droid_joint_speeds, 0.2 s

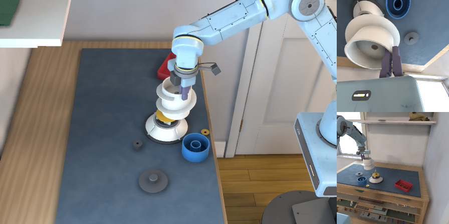R joints 9 33 20 83 -33 77 -33, 615 35 260, 0 0 -100, -41 91 0, 3. Torso joints 530. Base. Camera 732 1052 1158, -5 -72 -69, -100 4 4

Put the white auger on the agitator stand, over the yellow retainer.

[0.27, 0.14, -0.07, -0.26, -0.04, 0.13, -0.43, 1.00, 0.000, 0.000, 0.000, 0.00]
